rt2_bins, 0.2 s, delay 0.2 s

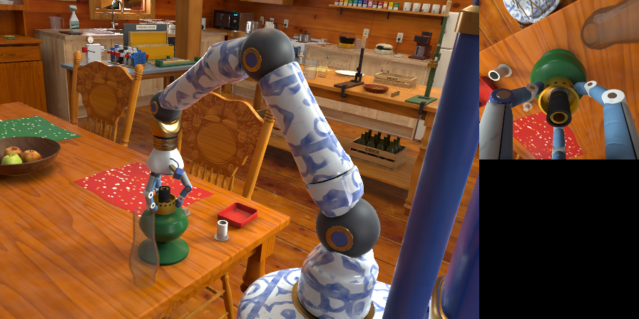R 530 -93 150, 0 0 -100, 90 44 0, 53, tips 0 -35 146, 29 19 146, -30 17 146. Base. Camera -32 684 654, 39 -84 -37, -89 -45 8

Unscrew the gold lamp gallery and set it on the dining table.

0 128 128 129 128 128 208 187 128 128 128 128 128 128 128 129 128 128 128 128
